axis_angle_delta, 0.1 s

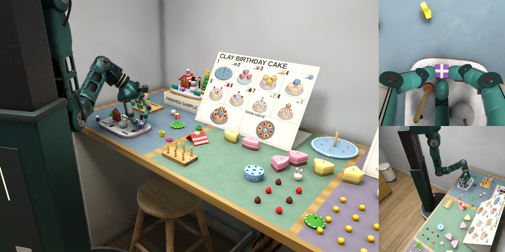R 350 -112 39, -14 -30 -95, -57 80 -17, 14, tips 0 -18 152, 15 9 152, -9 5 150. Base. Camera -646 -533 498, 89 20 -41, 22 -98 0

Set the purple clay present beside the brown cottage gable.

position: 0.0 0.0 -0.3; rotation: 0.99 -0.09 -0.10 0.1; gripper: 0.0; thumb: 0.0 0.5 -0.2; index: -0.6 -0.4 -0.3; middle: 0.0 0.0 0.0
base: 0.0 0.0 0.0
